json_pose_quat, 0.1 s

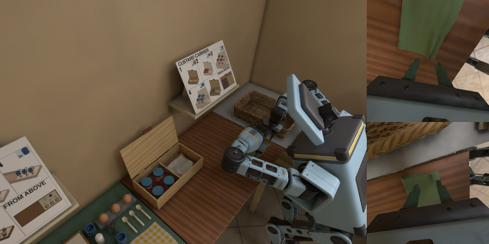R 405 -151 71, 8 -1 -100, -99 8 -8, 42. L 404 77 72, 9 0 -100, -99 -9 -9, 42. Base. Camera 84 1054 1141, 51 -57 -65, -75 -67 0
{"right": {"position": [0.405, -0.151, 0.071], "rotation": [0.027, -0.679, 0.733, -0.029], "gripper": 0.042}, "left": {"position": [0.404, 0.077, 0.072], "rotation": [0.031, -0.736, 0.676, -0.035], "gripper": 0.042}, "base": [0.000, 0.000, 0.000]}

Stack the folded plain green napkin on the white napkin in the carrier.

{"right": {"position": [0.414, -0.146, 0.075], "rotation": [0.017, -0.630, 0.776, -0.027]}, "left": {"position": [0.400, 0.071, 0.076], "rotation": [0.025, -0.782, 0.622, -0.027], "gripper": 0.045}, "base": [0.000, 0.000, -0.001]}
